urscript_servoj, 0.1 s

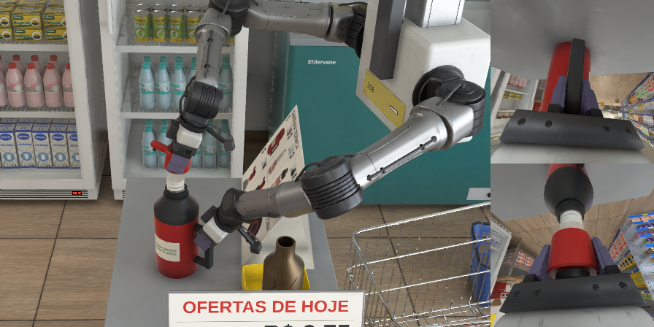R joints 100 14 -111 86 79 -71 91, 610 -30 329, 36 -10 -93, 25 97 0, 61. L joints 83 22 -124 91 -132 26 -130, 555 38 124, 36 -42 -83, 76 65 0, 22. Torso joints 468. Base. Camera 958 1407 1281, -29 -79 -54, -95 32 4
servoj([1.7519, 0.2369, -1.9393, 1.5033, 1.3773, -1.2462, 1.5849]) # right
rq_move(90) # right
servoj([1.4400, 0.3914, -2.1563, 1.5939, -2.2985, 0.4568, -2.2618]) # left
rq_move(196) # left
set_torso([0.468])
set_base([0.000, 0.000, 0.0000])

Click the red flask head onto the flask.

servoj([1.6992, 0.2221, -1.9633, 1.4853, 1.3280, -1.2088, 1.6086]) # right
rq_move(117) # right
servoj([1.4394, 0.3900, -2.1574, 1.5921, -2.2964, 0.4559, -2.2623]) # left
rq_move(255) # left
